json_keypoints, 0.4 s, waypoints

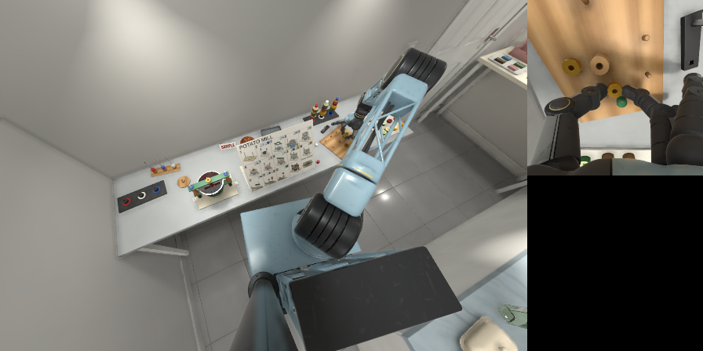R 650 -534 40, 3 1 -100, 98 20 3, 21, tips 0 -24 175, 30 112 167, 0 21 177, -30 112 168. Base. Camera 2 188 983, 44 -10 -89, -22 -97 0
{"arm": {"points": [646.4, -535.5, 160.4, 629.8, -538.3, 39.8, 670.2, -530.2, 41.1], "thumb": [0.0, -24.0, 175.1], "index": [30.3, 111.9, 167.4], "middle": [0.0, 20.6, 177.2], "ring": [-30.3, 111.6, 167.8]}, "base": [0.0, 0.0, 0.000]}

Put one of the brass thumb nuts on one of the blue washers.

{"arm": {"points": [646.1, -536.1, 260.4, 638.2, -539.9, 140.0, 661.9, -528.6, 141.0], "thumb": [0.0, -13.8, 172.2], "index": [30.3, 104.9, 171.4], "middle": [0.0, 5.4, 171.1], "ring": [-30.3, 109.5, 169.3]}}
